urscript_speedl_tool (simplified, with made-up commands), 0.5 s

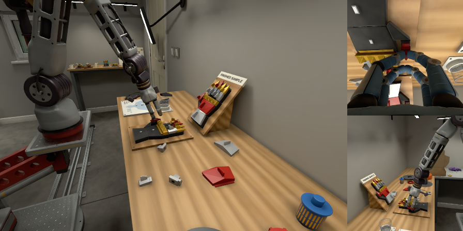R -83 337 727, 29 95 12, -33 -2 94, 0, tips 18 -5 146, 18 10 146, -18 4 145, -18 -5 145. Base. Camera 409, 0 43 91, 100 0 0

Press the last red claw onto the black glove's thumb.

speedl(in_tool([0.004, -0.001, 0.015, 0.00, 0.00, 0.00]), a=5)
rq_move(255)
set_thumb([0.000, 0.000, 0.000])
set_index([0.000, 0.000, 0.000])
set_middle([0.000, 0.000, 0.000])
set_ring([0.000, 0.000, 0.000])
set_base([0.000, 0.000, 0.000])
